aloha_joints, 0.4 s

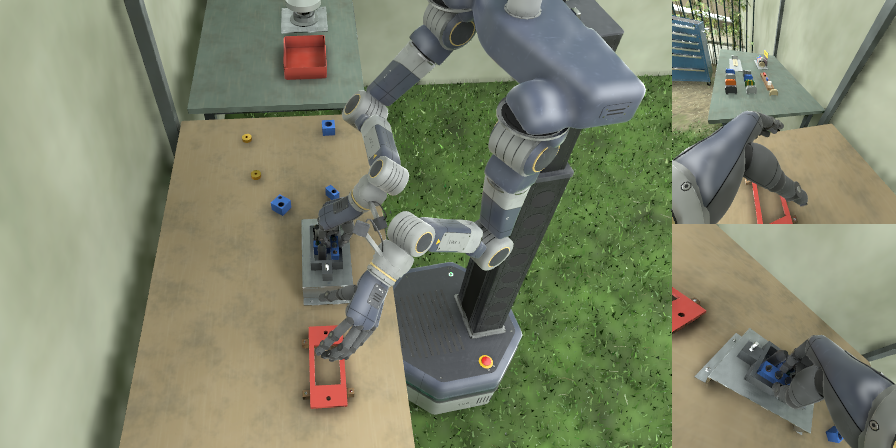R joints -11 44 -70 86 3 -98 84, 424 103 95, 2 0 -100, 99 -13 2, 6, tips 16 32 124, 15 63 125, 7 45 63, -10 43 56, -22 42 51. L joints 23 7 -3 119 -13 -68 74, 500 382 222, 74 -12 -66, -19 -98 -3, 96, tips 15 12 123, 21 -106 124, 4 -106 125, -13 -107 122, -28 -104 102. Torso joints 683. Base. Camera 572 899 1154, -12 -62 -77, -98 20 -1
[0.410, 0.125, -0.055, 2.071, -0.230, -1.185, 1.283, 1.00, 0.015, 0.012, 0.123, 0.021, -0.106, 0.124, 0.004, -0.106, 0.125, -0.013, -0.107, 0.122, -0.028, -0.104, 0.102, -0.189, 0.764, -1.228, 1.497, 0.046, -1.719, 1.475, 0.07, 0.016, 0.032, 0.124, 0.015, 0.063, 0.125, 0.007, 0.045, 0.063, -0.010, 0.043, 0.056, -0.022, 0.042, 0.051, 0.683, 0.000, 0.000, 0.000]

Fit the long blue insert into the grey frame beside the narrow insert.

[0.410, 0.125, -0.055, 2.071, -0.231, -1.185, 1.283, 1.00, 0.015, 0.012, 0.123, 0.021, -0.106, 0.124, 0.004, -0.106, 0.125, -0.013, -0.107, 0.122, -0.028, -0.104, 0.102, -0.190, 0.769, -1.223, 1.501, 0.050, -1.725, 1.470, 0.13, 0.015, 0.028, 0.124, 0.015, 0.067, 0.126, 0.007, 0.045, 0.063, -0.011, 0.043, 0.056, -0.022, 0.042, 0.051, 0.683, 0.000, 0.000, 0.000]
